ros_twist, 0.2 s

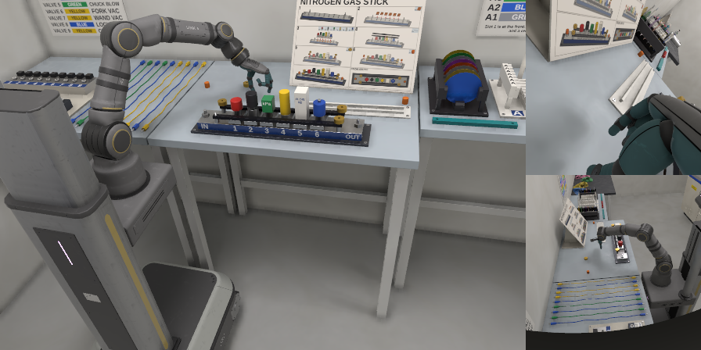R 467 -314 902, 0 0 -100, 6 -100 0, 26, tips 12 13 104, 13 66 106, 5 36 62. Base. Camera -700 -709 1509, 74 27 -62, 27 -96 -9

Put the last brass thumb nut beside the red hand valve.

twist: {linear: {x: 0.091, y: 0.068, z: -0.009}, angular: {x: 0.00, y: 0.01, z: 1.15}}
gripper: {position: 0.026}
thumb: {thumb_x: 0.000, thumb_y: 0.000, thumb_z: 0.000}
index: {index_x: 0.000, index_y: 0.000, index_z: 0.000}
middle: {middle_x: 0.000, middle_y: 0.000, middle_z: 0.000}
cmd_vel: {linear: {x: 0.000, y: 0.000}, angular: {z: 0.00}}
